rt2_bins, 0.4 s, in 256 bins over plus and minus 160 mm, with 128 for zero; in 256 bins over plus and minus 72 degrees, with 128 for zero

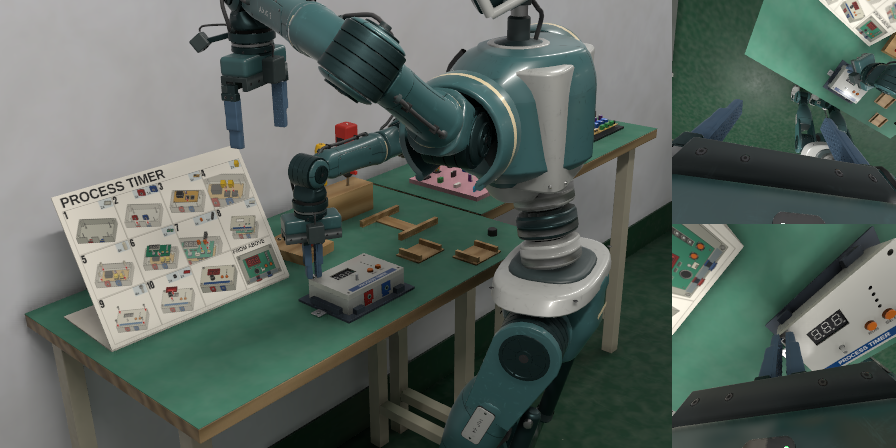R 402 81 66, 1 0 -100, -72 -70 -1, 7. L 321 345 438, 0 0 -100, 0 -100 0, 110. Base. Camera -424 1418 818, 46 -80 -38, -87 -48 -4

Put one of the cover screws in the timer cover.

0 128 128 128 128 128 128 204 128 128 128 128 128 128 0 128 128 128
